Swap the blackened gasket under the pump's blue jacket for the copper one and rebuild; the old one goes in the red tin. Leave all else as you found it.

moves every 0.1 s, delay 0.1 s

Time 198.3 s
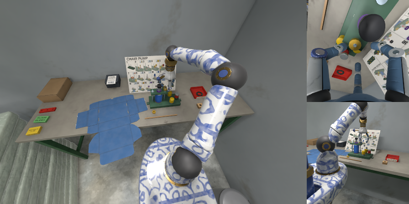C551 R530628391500600500488500599066t500461646i537521646m464521646e564552318 E490551

R484500500
R480499496
R475500500
R476500503t500508500
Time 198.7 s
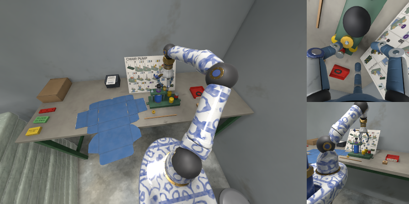C551 R526628394501600499487501599073t500451647i537521646m464521646e560554322 E490551

R486500501t500514500
R499500487t500515499
R510500476t500512499e508482477
R524499483t500507499
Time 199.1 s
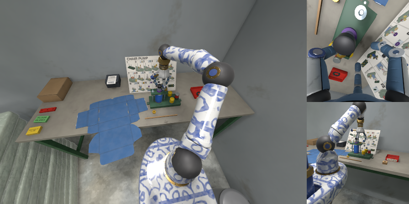C551 R520628392500600500487500599068t500458647i537521646m464521646e560553321 E490551

R530499497t500498500
R520500503t500495500
R507500502
R500500500
